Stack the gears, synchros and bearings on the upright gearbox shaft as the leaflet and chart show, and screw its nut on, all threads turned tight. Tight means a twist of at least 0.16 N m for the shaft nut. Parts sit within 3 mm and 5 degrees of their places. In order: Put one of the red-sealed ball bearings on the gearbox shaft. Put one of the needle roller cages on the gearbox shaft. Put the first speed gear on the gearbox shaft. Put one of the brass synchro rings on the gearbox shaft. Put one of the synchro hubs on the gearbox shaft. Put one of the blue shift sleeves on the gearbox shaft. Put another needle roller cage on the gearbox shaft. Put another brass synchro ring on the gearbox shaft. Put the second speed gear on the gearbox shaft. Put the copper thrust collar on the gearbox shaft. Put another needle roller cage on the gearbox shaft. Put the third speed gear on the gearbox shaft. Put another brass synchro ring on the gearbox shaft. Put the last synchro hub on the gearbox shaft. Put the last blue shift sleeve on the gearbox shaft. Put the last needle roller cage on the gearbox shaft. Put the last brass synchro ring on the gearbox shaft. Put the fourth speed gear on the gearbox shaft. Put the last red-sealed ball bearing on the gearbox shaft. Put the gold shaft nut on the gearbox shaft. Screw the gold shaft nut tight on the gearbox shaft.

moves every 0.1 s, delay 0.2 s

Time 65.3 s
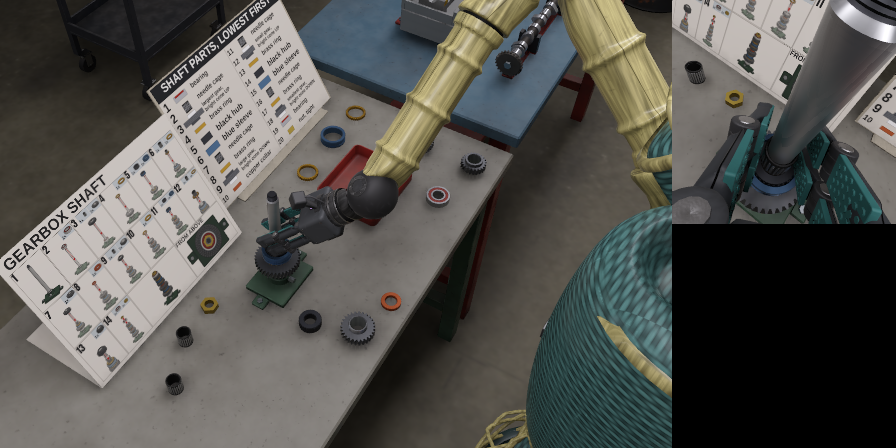C551 R473772465424564511515500599041e587660520

R507496498
R516492498
R527488498e521486501
R533487500500501500513
R528495507500504500500
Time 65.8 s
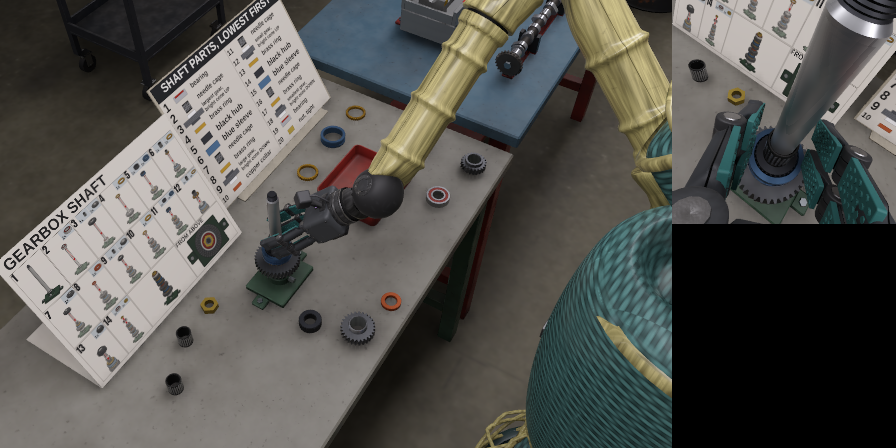C551 R476771465424564511515500599047e590658520

R522506517500508499500
R518517529500513499500
R517522539500517500500
R511524545500518500500e496515511
R503525546500519500500
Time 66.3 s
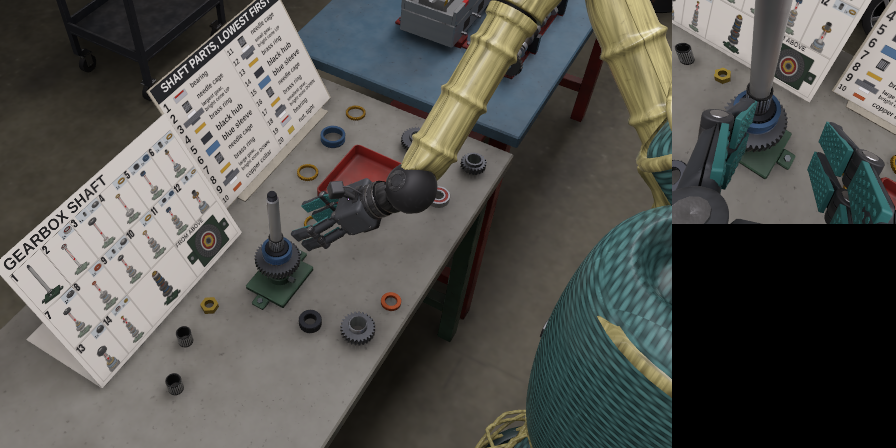C551 R490771472426564520526500596060e599656525

R495523544501519500500
R490520539501517499500
R490514528500512500500
R493508516500507500500
R497503508
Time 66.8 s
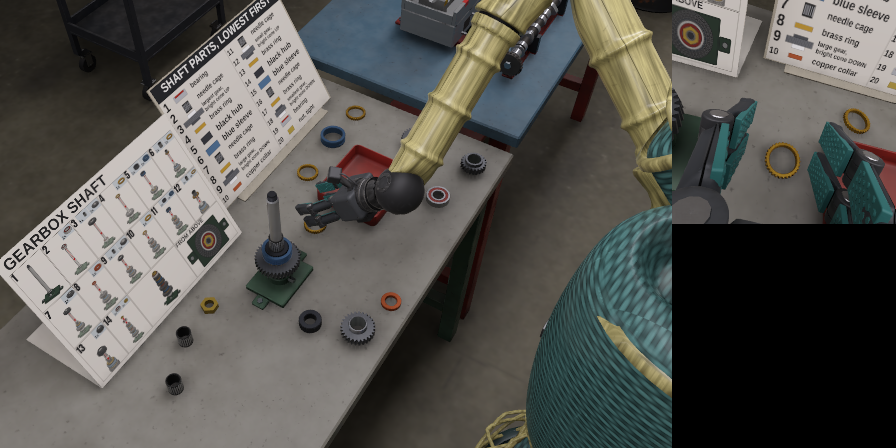C551 R491784496437564543557500582060e594665530

hold
R500500500500501500500
hold
hold
R500508499
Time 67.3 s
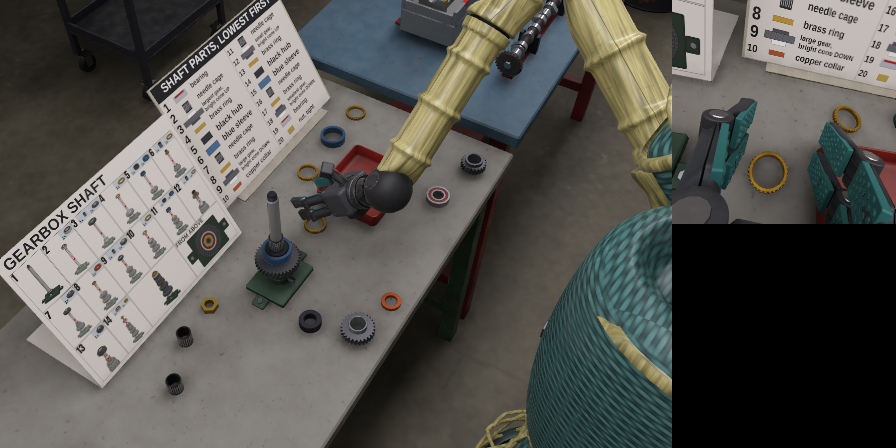C551 R489786500440564547562500578060e592667530

R500516499
R499524500
R499527500e484519502
R500523499
R500514499
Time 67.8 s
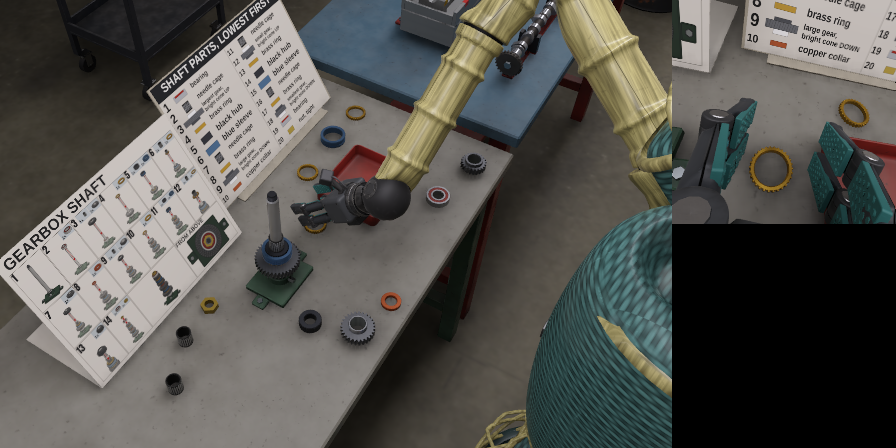C551 R489792500440565547562500578060e588672531

R500506500
hold
hold
R500500500500500500473
hold
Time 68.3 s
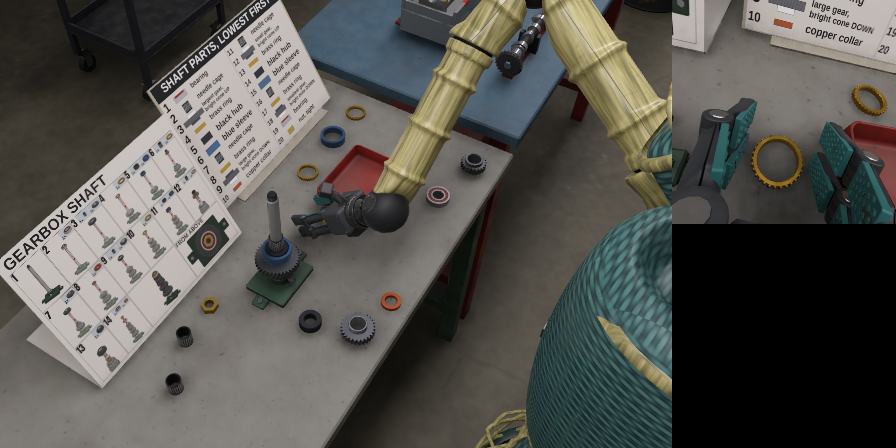C551 R489799500440564547562500578060e585677532

hold
hold
R500498499
R500491499
R500481499
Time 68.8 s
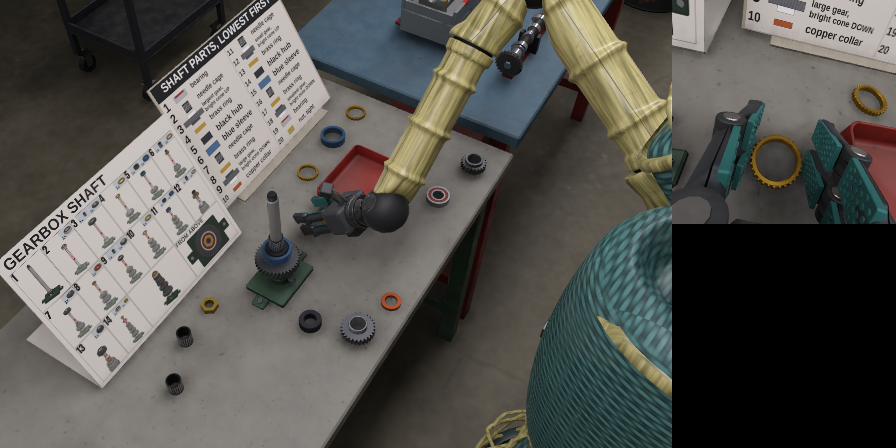C551 R489799500440564547562500578047e585677532

R500465498
R499452497500499500500e523465488
R498446494500496500500
R496445492500492500500
R495446492500490500500
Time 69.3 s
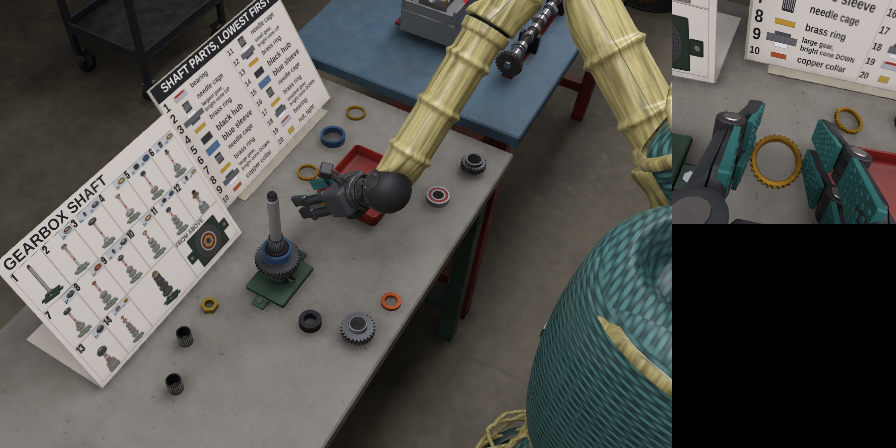C551 R489782499439564546561500579047e592666529

R495445491500490500500
R495446489500490500500
R494446487500489500500e532473486
R493448487500489500500
R492448485500490500500
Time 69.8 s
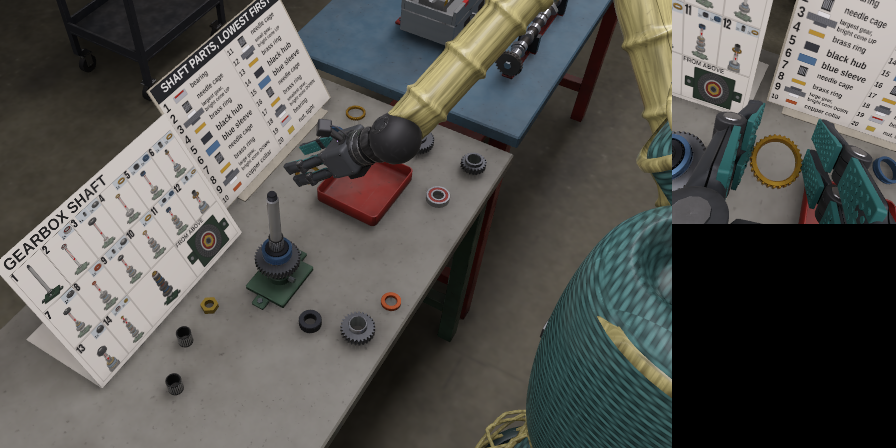C551 R486755494432564536547500588047e611649524

R491455481500491500500
R489463476500491500500
R486479472500492500500
R484495468500492500500
R481507464500492501500
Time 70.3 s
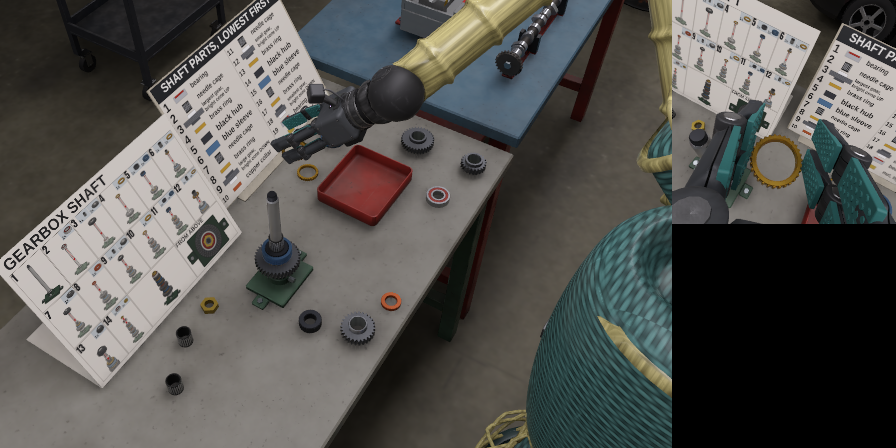C551 R481728483427565522528500596047e622638516

R482512464500492501500
R487511472500494500500
R492508484500496500500
R497504493
hold
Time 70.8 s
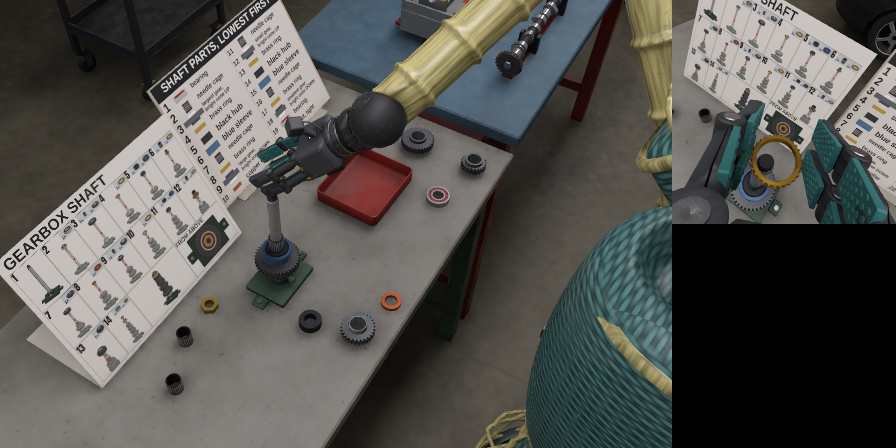C551 R473732466425565513516499599047e610638511

hold
hold
R499506500
R500514500
R500526500
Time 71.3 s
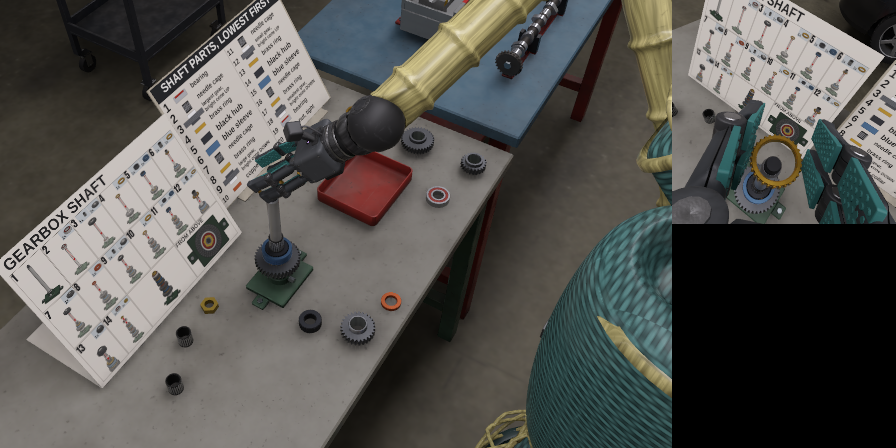C551 R472732465424564512515500599047e609639511

R500536500
R500544500
R499548500
R500549500
R500547500
